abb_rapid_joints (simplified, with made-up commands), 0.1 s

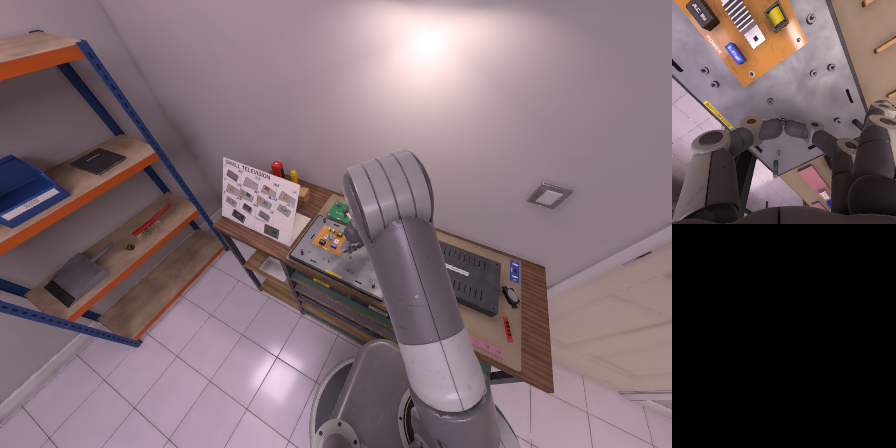R joints -57 42 -22 106 12 39 47, 480 344 957, 5 0 -100, 82 -57 4, 2, tips 0 -14 158, 30 115 165, 0 11 161, -30 116 164. Torso joints 879. Base. Head 28 52. Camera 6 192 1741, 54 29 -79, 47 -88 0
MoveAbsJ [-57.5,42.0,-21.5,105.9,12.3,39.5,47.4], v10, fine, tool0;
g_MoveTo 1.6;
Set_thumb [0.0,-14.3,157.9];
Set_index [30.3,114.9,165.3];
Set_middle [0.0,10.6,160.7];
Set_ring [-30.3,116.1,163.9];
Set_torso [879.1];
Set_base [0.0,0.0,0.0];
Set_head [27.9,52.0];

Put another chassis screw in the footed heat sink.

MoveAbsJ [-55.9,46.0,-17.5,97.9,8.6,42.4,39.6], v400, fine, tool0;
g_MoveTo 0.0;
Set_thumb [0.0,-12.5,157.0];
Set_index [30.3,119.4,161.4];
Set_middle [0.0,8.5,159.7];
Set_ring [-30.3,115.7,164.2];
Set_head [27.8,51.9];
